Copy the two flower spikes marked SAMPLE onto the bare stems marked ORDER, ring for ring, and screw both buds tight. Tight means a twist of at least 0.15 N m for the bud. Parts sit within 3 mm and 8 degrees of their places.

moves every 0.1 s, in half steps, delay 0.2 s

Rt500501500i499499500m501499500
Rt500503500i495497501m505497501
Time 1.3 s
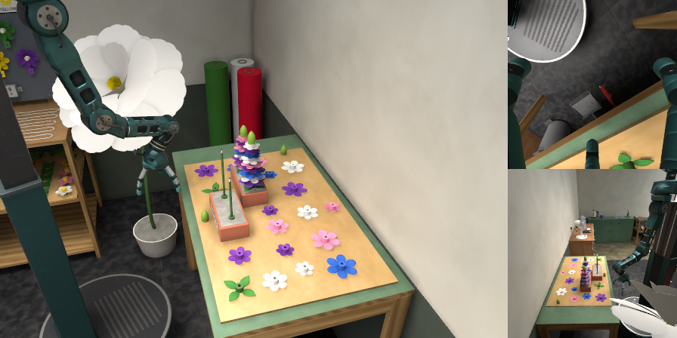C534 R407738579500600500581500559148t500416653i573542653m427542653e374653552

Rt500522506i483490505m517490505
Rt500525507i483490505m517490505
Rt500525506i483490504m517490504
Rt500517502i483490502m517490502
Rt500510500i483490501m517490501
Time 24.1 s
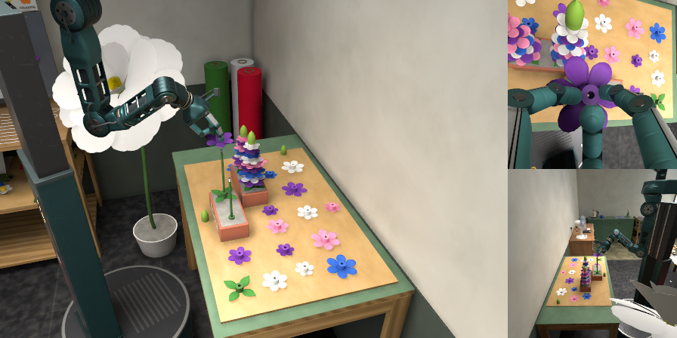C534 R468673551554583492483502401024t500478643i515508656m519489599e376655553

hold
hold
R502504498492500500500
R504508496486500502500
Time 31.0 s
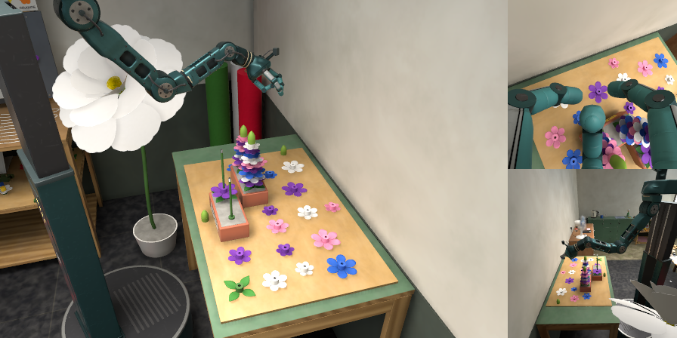C534 R524657611562571468442515420032t500478644i525515653m519489599e421638579

R545474533500506496500
R524488514500502498500
hold
hold
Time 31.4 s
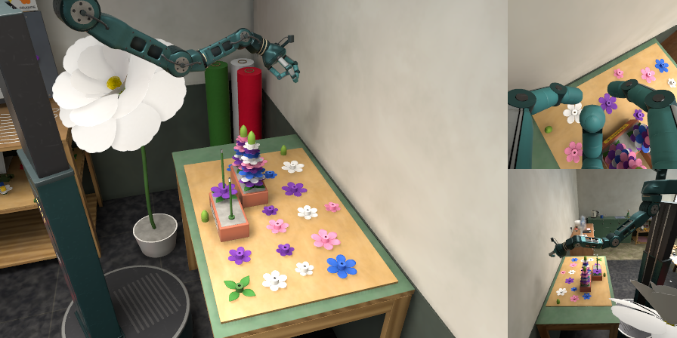C534 R536650620562569463436517425032t500478644i525515653m519489599e434621591

R500502498500500500500
hold
hold
hold
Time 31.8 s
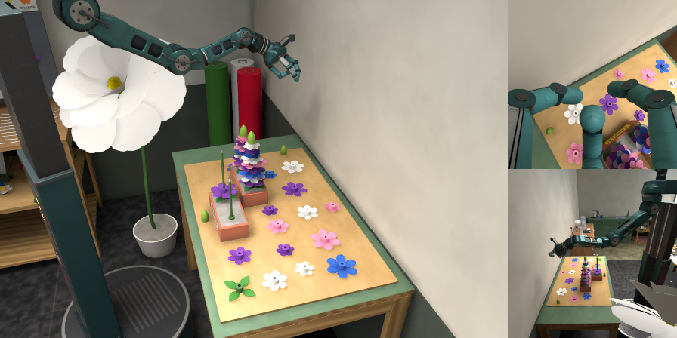C534 R537650620562569463436518425032t500478644i525515653m519489599e435619591

hold
R500500498
hold
R500502498
hold
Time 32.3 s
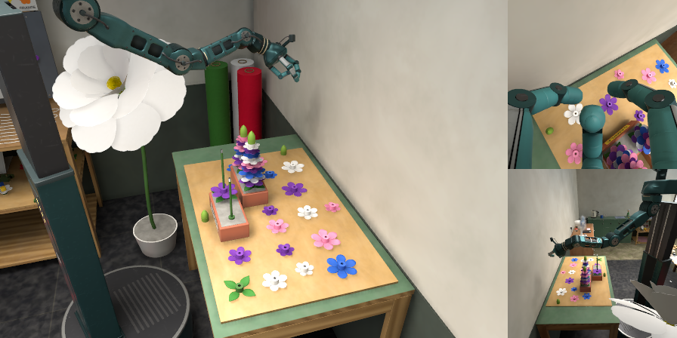C534 R537650620562569463436518425032t500478644i525515653m519489599e435619591

hold
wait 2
R500506500e500504500
R500514500e500514500
R500522500e500522500
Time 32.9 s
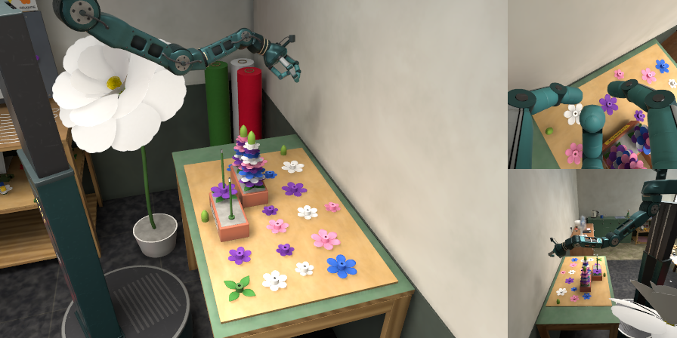C534 R537650620562569463436518425032t500478644i525515653m519489599e435619591

R500528500e500530500
R500536500e500536500
R500542500e500540500
R500548500e500542500
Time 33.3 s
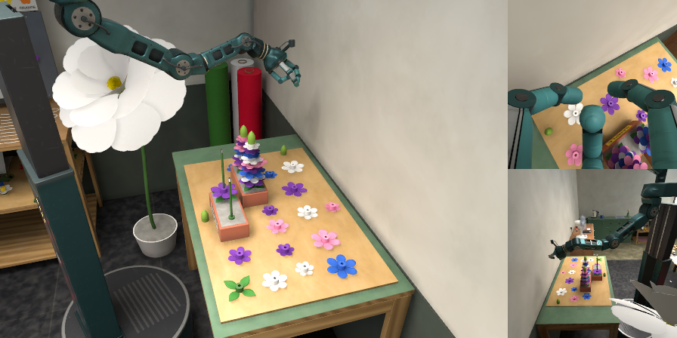C534 R537654620562569463436518425032t500478644i525515653m519489599e435623591

R500550500e500542500
R500548500e500542500
R500542500e500542500
R500540500e500542500
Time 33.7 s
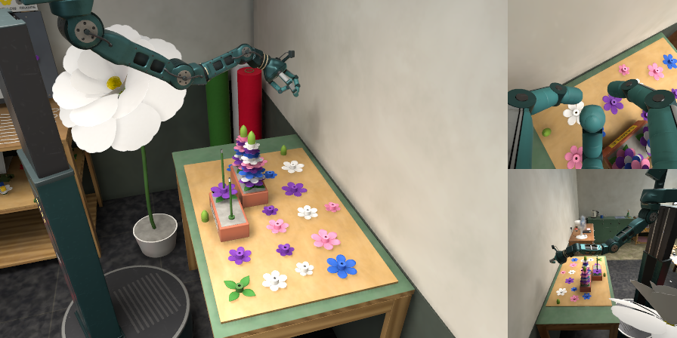C534 R537666620562569463436517425032t500478644i525515653m519489599e435632591

R500540500e500542500
R500540500e500542500
R500540500e500542500
R500540500e500542500
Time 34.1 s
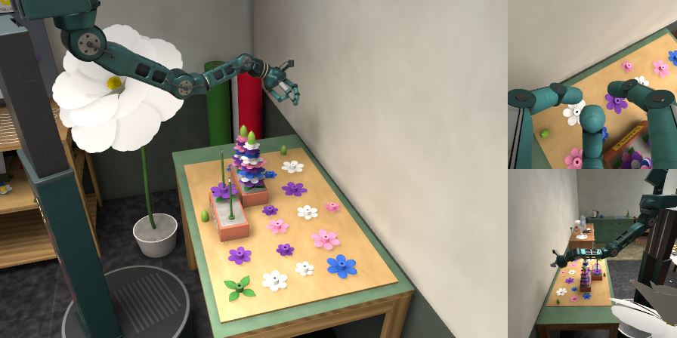C534 R537674620562569463436517425032t500478644i525515653m519489599e435641591

R500542500e500542500
R500542500e500542500
R500542500e500542500
R500544500e500542500
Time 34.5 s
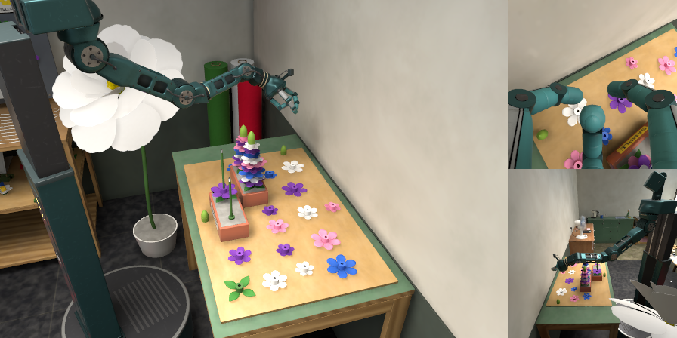C534 R537682620562569463436518425032t500478644i525515653m519489599e435649591

R500542500e500542500
R500542500e500542500
R500540500e500542500
R500540500e500542500
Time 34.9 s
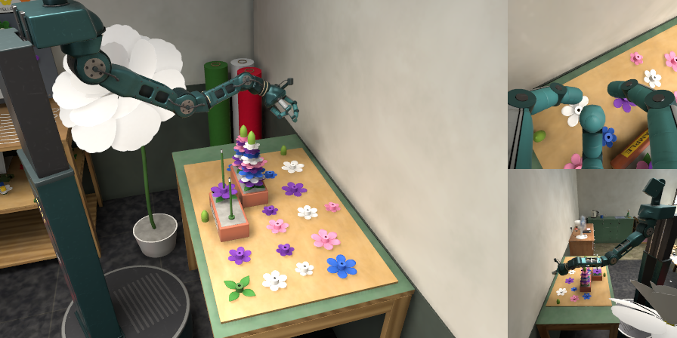C534 R537692620562569463436518425032t500478644i525515653m519489599e435658591

R500542500e500542500
R500542500e500542500
R500542500e500542500
R500540500e500542500
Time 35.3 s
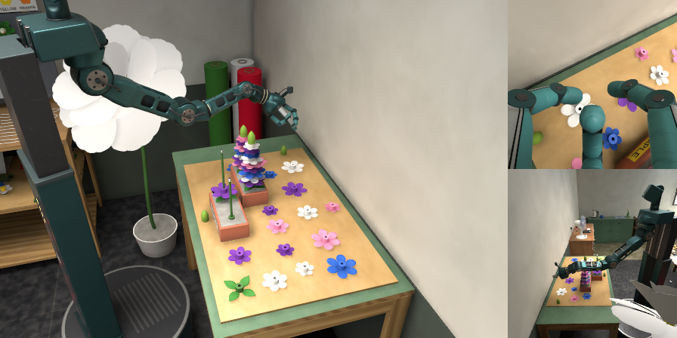C534 R537701620562569463436518425032t500478644i525515653m519489599e435667591

R500542500e500542500
R500542500e500542500
R500540500e500542500
R500540500e500542500
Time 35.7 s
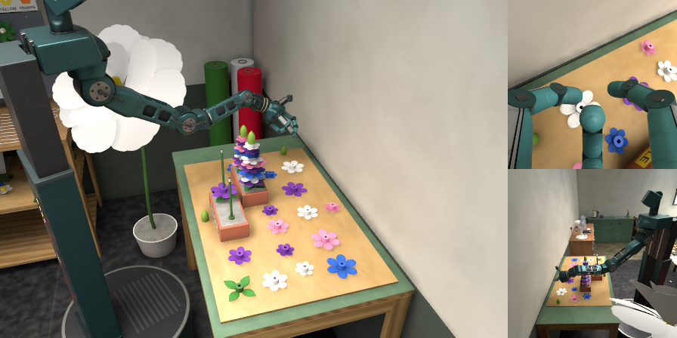C534 R537709620562569463436518425032t500478644i525515653m519489599e435676591

R500544500e500542500
R500544500e500542500
R500542500e500542500
R500540500e500542500
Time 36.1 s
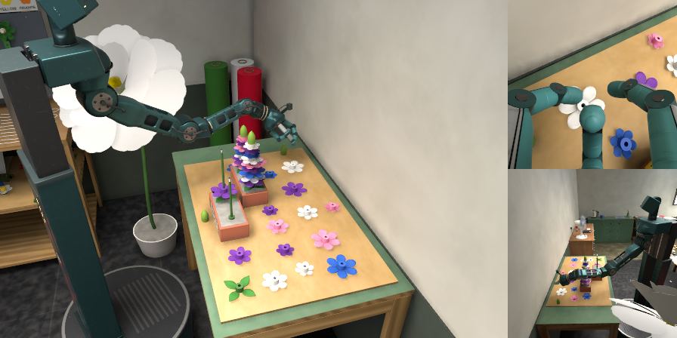C534 R537718620562569463436518425032t500478644i525515653m519489599e435684591

R500540500e500542500
R500540500e500542500
R500542500e500542500
R500538500e500542500
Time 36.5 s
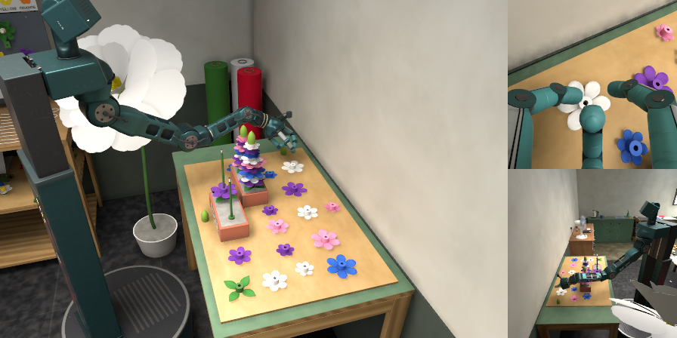C534 R537727620562569463436518425032t500478644i525515653m519489599e435693591

R500532500e500542500
R500524500e500534500
R500516500e500520500
Re500508500
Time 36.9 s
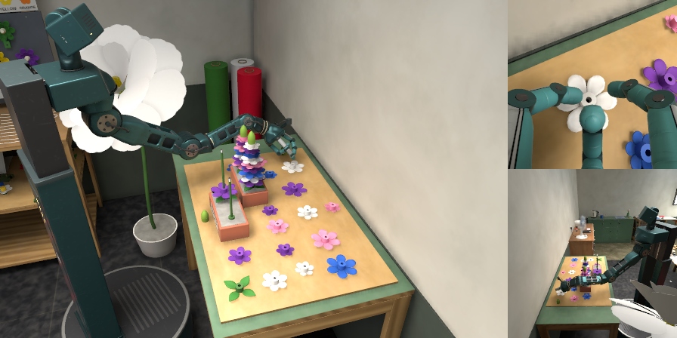C534 R537734620562569463436518425032t500478644i525515653m519489599e435702591

R498502500
hold
hold
R500502500
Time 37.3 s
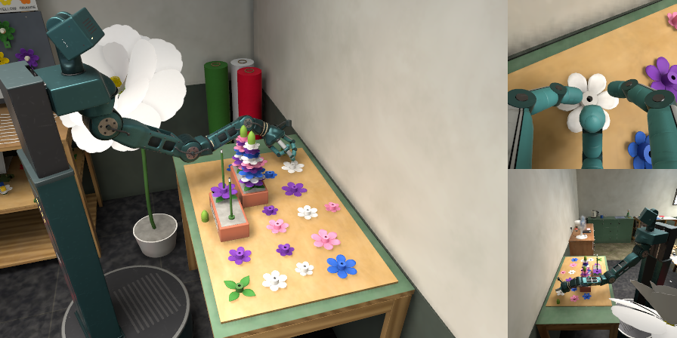C534 R537735620562569463436518425032t500478644i525515653m519489599e435705591

hold
R502514498
R502532498
R502542498
R500542498
R500528500
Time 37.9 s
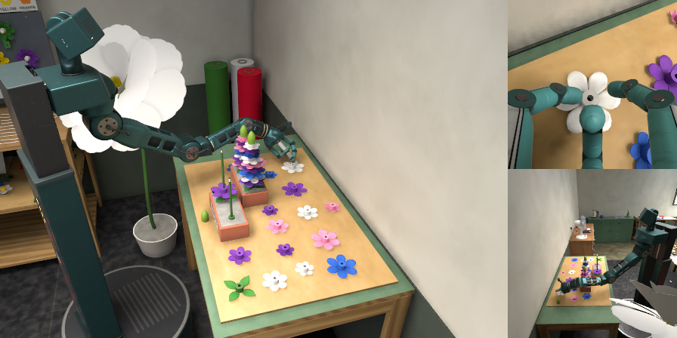C534 R537739620562569463436518425032t500478644i525515653m519489599e435705591

R500512500
hold
R500500500
Rt500502500i497498500
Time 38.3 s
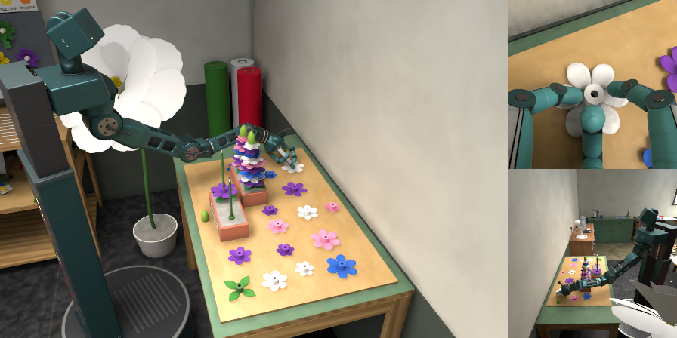C534 R537744620562569463436517425032t500478644i525515653m519489599e435705591

Ri496498501
Ri496498501
Ri496498501
Ri496498501
Ri496498501
Ri496498501
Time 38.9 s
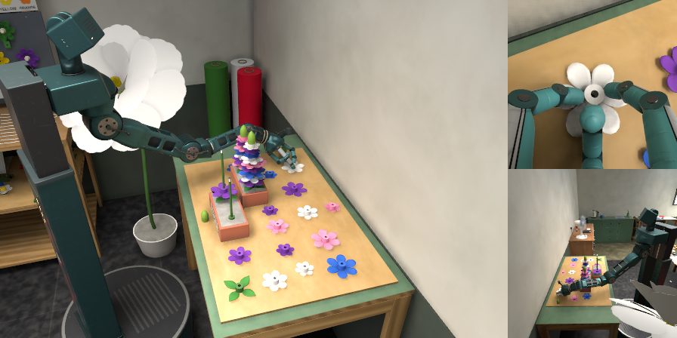C534 R537744620562569463436518425028t500480644i522513654m519489599e435705591

Ri496498501
Rt500501499i496498501
hold
Rt500500499i495497500
Rt500499499i494497499
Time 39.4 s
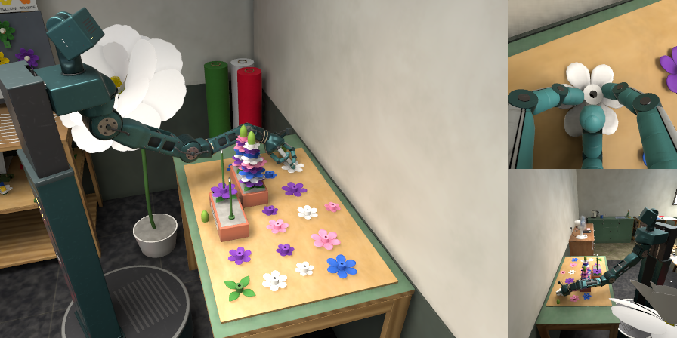C534 R537744620562569463436518425025t500480644i518511656m519489599e435705591

hold
Rt500500499
R502484500
R506460498500502500500
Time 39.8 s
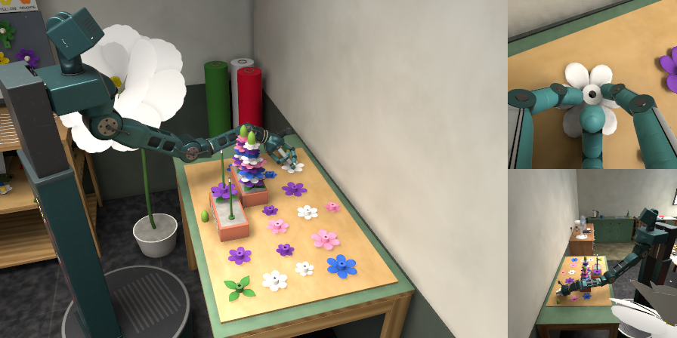C534 R537744620562569463436518425024t500479643i516509657m519489599e435705591

R512432496502504502500
R514414494
R516404492504500506500
R516404492504498508500
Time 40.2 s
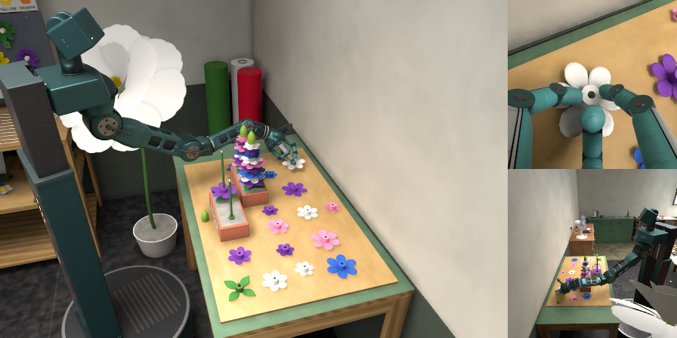C534 R538737619562569463435517426024t500478643i515509656m519489599e436703591

R516402492504494508500
R516406490504492508500
R516406488504488508500
R516404490504486508500
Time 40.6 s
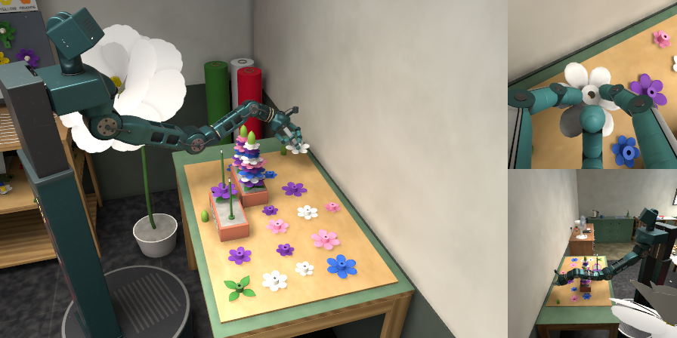C534 R541717618559573466436516425024t500478643i515509656m519489599e442695592

R516404488504484508500
R514404488504482506500
R512406486504480504500
R512406486504478504500
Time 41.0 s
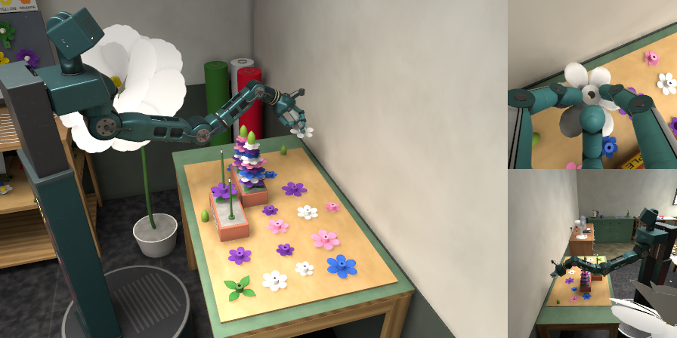C534 R545698616558577473442515420024t500478643i515509656m519489599e448684590

R510406484504476502500
R508404484502476500500
R504406482502478498500
R502404480502478498500
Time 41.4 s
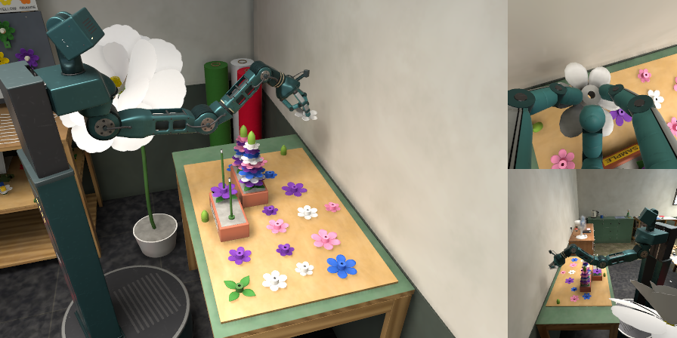C534 R547678613559579484455516412024t500478643i515509656m519489599e454671585

R498406478502476496500
R496406478500476494500
R496408476500478494500
R494408476500480494500
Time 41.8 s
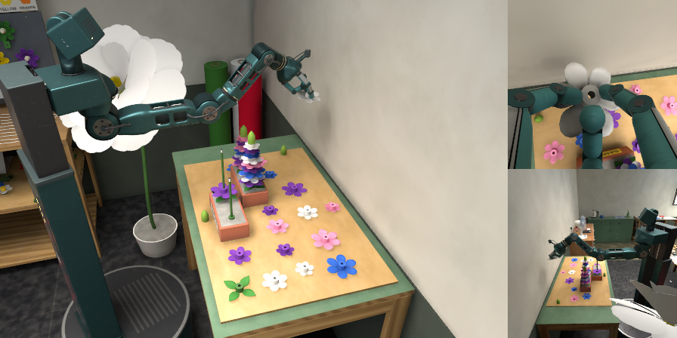C534 R548658610562578495471518406024t500478643i515509656m519489599e458657579

R491408472500482494500
R489408470500482492500
R487410468500482492500
R485412464498484492500
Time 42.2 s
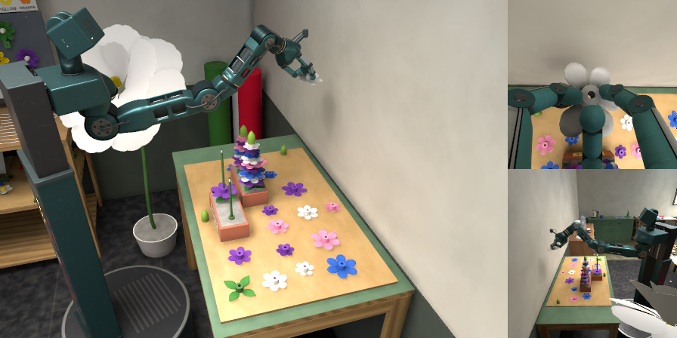C534 R547639605566575505486518403024t500478643i515509656m519489599e459643573

R483412462498488492500
R481416460498490492500
R479420454496496492500
R477426448494500494500
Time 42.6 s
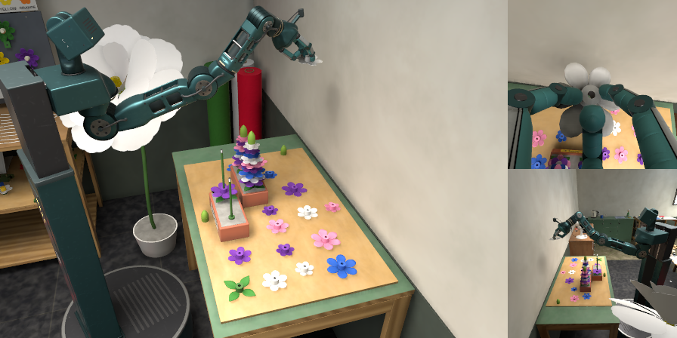C534 R544623599569572511497518402024t500478643i515509656m519489599e457628566

R479440450494506496500
R483458456494510498500
R489480472494508498500
R496494488
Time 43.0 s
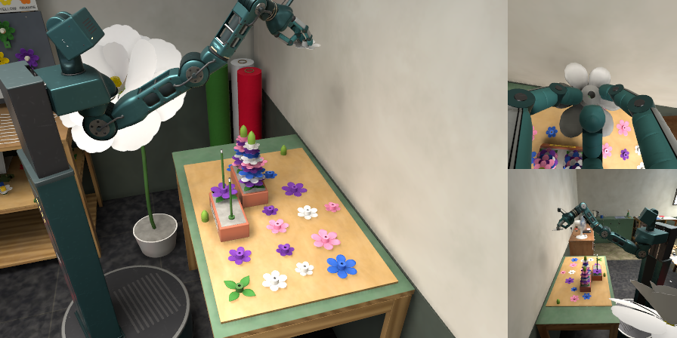C534 R539605587572568510500515401024t500478643i515509656m519489599e453616560

hold
hold
hold
B501500503
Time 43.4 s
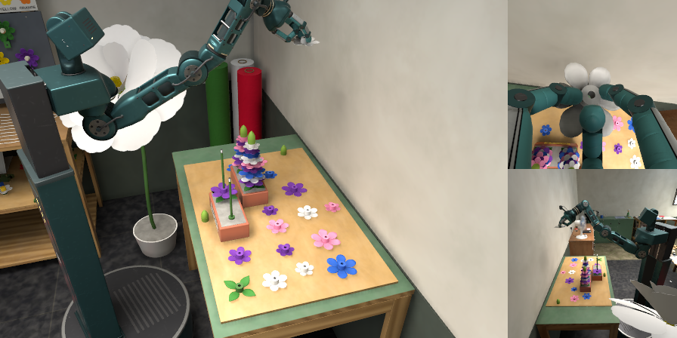C534 R538602584573568506497512401024t500478643i515509656m519489599e453615559

B502500512
B505500525
R500500504 B507500537
R500500506 B510500548
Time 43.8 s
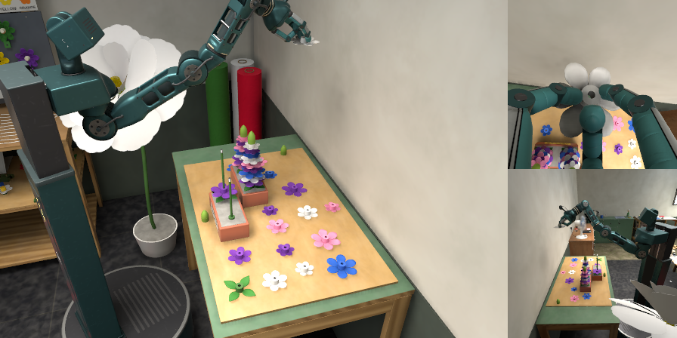C534 R538602584573568506497512401024t500478643i515509656m519489599e453615560

R500500506 B511501557
R500500504 B513501566
R499500504 B514501572
B515501576
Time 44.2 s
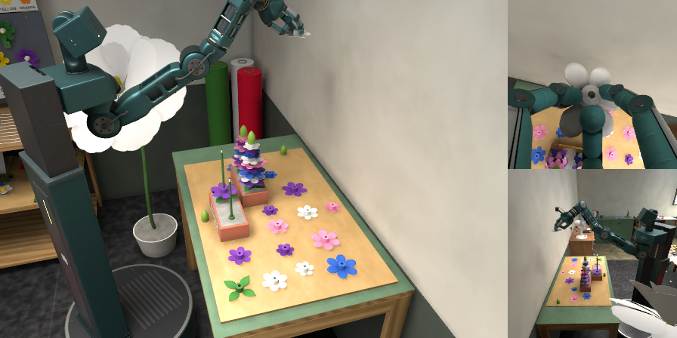C534 R533602611572568516510512401024t500478643i515509656m519489599e452615574

B516501580
R497500501 B516501583
B516501583
B516501581
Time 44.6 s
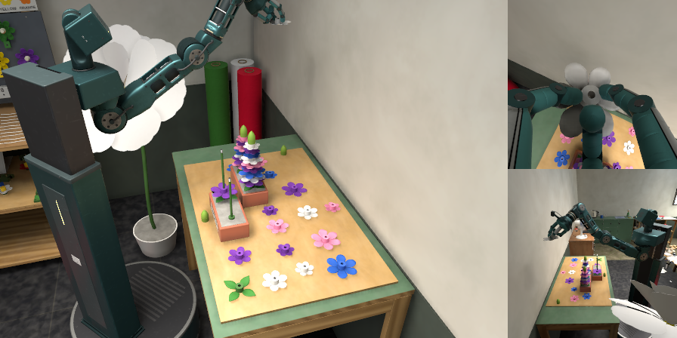C534 R519602651566568531531512406024t500478643i515509656m519489599e447615598

R498498499 B516501577
B514501572
B513501565
B511501557
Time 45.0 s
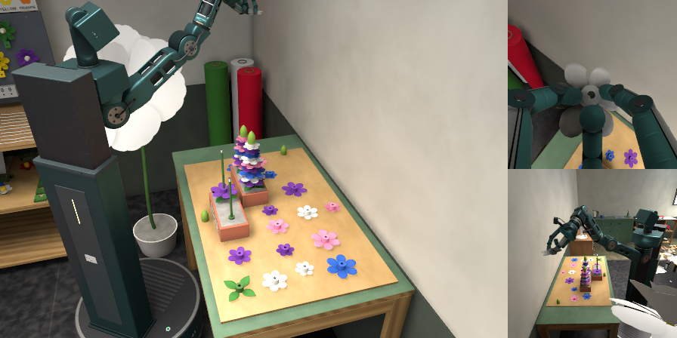C534 R493602689558568545552512416024t500478643i515509656m519489599e436615621

R501498496 B509501547
B507501536
B505500524
R503500497 B503500512
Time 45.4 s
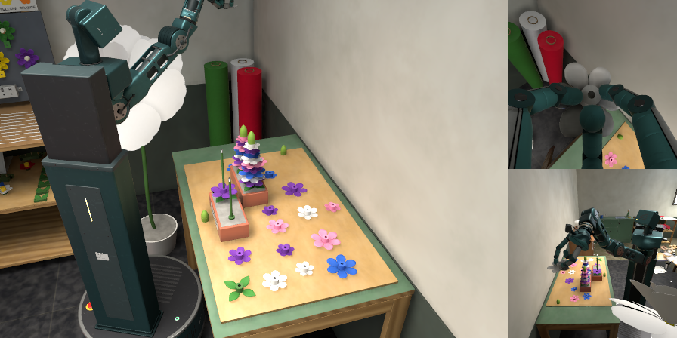C534 R472602711550568554565512425024t500478643i515509656m519489599e425615635

R504500496 B498500503
B489500500
R502498496 B477500499
B465500500
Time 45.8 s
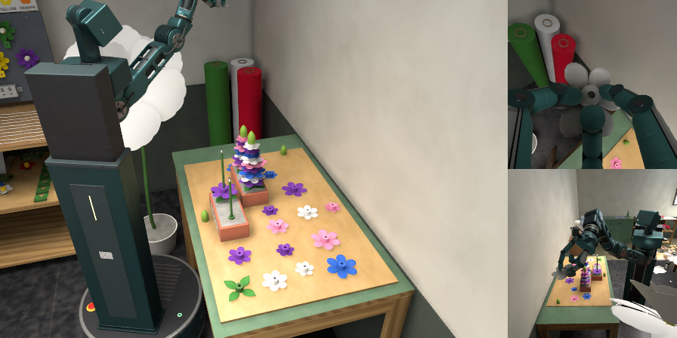C534 R463602718546568557569512429024t500478643i515509656m519489599e422615639

B455500500
B446500501
B439500501
B434500501
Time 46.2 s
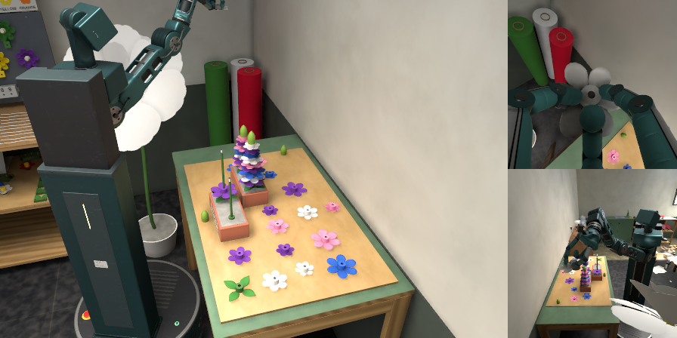C534 R462603708546568557569512429024t500478643i515509656m519489599e420615626

B432500500
B431500500
B432500500
B435500500
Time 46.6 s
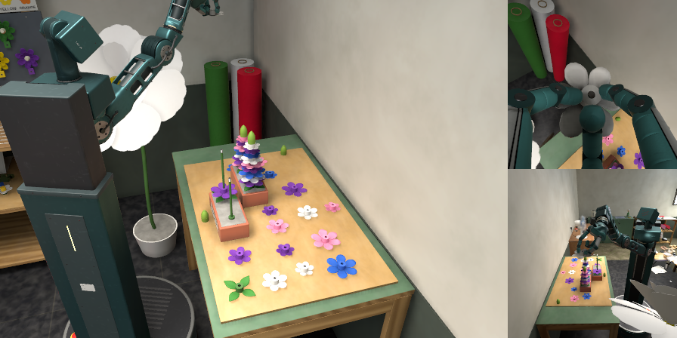C534 R459602682546568557569512429024t500478643i515509656m519489599e417615599

B441500500
B449500500
B459500500
B469500500
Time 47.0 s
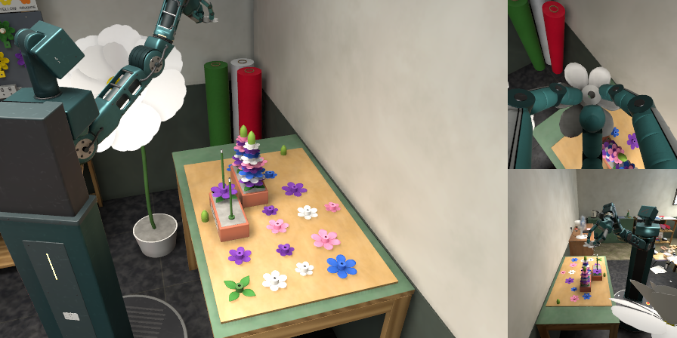C534 R455602651546568557569512429024t500478643i515509656m519489599e414615572

B480500500
hold
B499500493
B501500481
